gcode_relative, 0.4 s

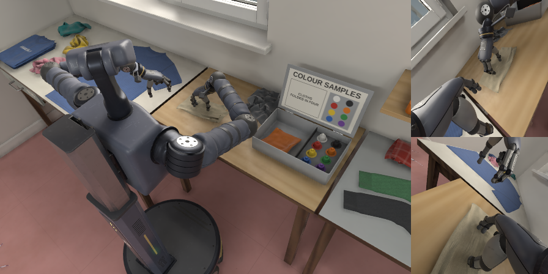R 525 120 16, -2 1 -100, -4 100 1, 63, tips 15 8 124, 24 86 125, 7 84 125, -10 40 66, -22 39 60. L 424 289 114, 0 0 -100, -88 48 0, 80, tips 15 1 124, 24 -94 126, 7 -94 126, -10 -40 66, -22 -39 60. Base. Camera -259 -649 1006, 47 47 -75, 61 -79 -11

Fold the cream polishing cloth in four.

T1 G91 G1 X0.0 Y0.0 Z0.0 A0.0 B0.0 C0.0 S26.7
T1 M100 (thumb) 1.3 28.6 -4.4
T1 M100 (index) -1.2 -14.8 -1.0
T1 M100 (middle) -1.0 -14.9 -2.6
T1 M100 (ring) 0.0 0.0 -3.1
T1 M100 (little) 0.8 0.0 -3.0
T2 G91 G1 X0.0 Y0.0 Z0.0 A0.0 B0.0 C0.0 S79.8
